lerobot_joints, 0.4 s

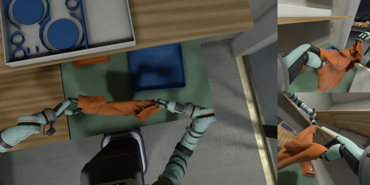R joints 19 30 36 115 136 -114 3, 389 -301 402, 33 58 -74, 37 64 67, 0, tips 15 40 102, 19 51 106, 3 43 103. L joints 90 69 -72 117 116 -39 66, 421 31 452, -30 -64 -71, -91 42 0, 0, tips 13 -41 101, 19 -48 105, 4 -47 103. Torso joints 360. Base. Camera 362 -199 1244, 11 -2 -99, -17 -98 0
{"right_j1.pos": 18.8, "right_j2.pos": 30.3, "right_j3.pos": 36.5, "right_j4.pos": 115.5, "right_j5.pos": 136.5, "right_j6.pos": -113.7, "right_j7.pos": 3.3, "right_grip.pos": 0, "right_thumb_x.pos": 14.7, "right_thumb_y.pos": 39.5, "right_thumb_z.pos": 101.9, "right_index_x.pos": 19.1, "right_index_y.pos": 51.3, "right_index_z.pos": 106.1, "right_middle_x.pos": 3.0, "right_middle_y.pos": 43.3, "right_middle_z.pos": 103.0, "left_j1.pos": 89.6, "left_j2.pos": 69.4, "left_j3.pos": -72.3, "left_j4.pos": 116.7, "left_j5.pos": 116.2, "left_j6.pos": -39.1, "left_j7.pos": 65.8, "left_grip.pos": 0, "left_thumb_x.pos": 13.1, "left_thumb_y.pos": -40.9, "left_thumb_z.pos": 101.0, "left_index_x.pos": 19.2, "left_index_y.pos": -48.1, "left_index_z.pos": 105.3, "left_middle_x.pos": 3.8, "left_middle_y.pos": -46.7, "left_middle_z.pos": 102.9, "t1.pos": 360.5, "forward.pos": 0.0, "left.pos": 0.0, "turn_left.pos": 0.0}

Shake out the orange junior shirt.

{"right_j1.pos": 18.0, "right_j2.pos": 28.8, "right_j3.pos": 36.0, "right_j4.pos": 116.2, "right_j5.pos": 135.4, "right_j6.pos": -113.6, "right_j7.pos": 2.4, "right_grip.pos": 2, "right_thumb_x.pos": 12.8, "right_thumb_y.pos": 29.5, "right_thumb_z.pos": 104.0, "right_index_x.pos": 17.8, "right_index_y.pos": 49.2, "right_index_z.pos": 105.0, "right_middle_x.pos": 3.1, "right_middle_y.pos": 49.4, "right_middle_z.pos": 105.1, "left_j1.pos": 89.6, "left_j2.pos": 69.5, "left_j3.pos": -72.3, "left_j4.pos": 116.7, "left_j5.pos": 116.2, "left_j6.pos": -39.1, "left_j7.pos": 65.8, "left_grip.pos": 0, "left_thumb_x.pos": 17.0, "left_thumb_y.pos": -65.0, "left_thumb_z.pos": 85.6, "left_index_x.pos": 15.7, "left_index_y.pos": -25.1, "left_index_z.pos": 93.2, "left_middle_x.pos": 3.8, "left_middle_y.pos": -39.6, "left_middle_z.pos": 99.7, "t1.pos": 360.5, "forward.pos": 0.0, "left.pos": 0.1, "turn_left.pos": 0.0}
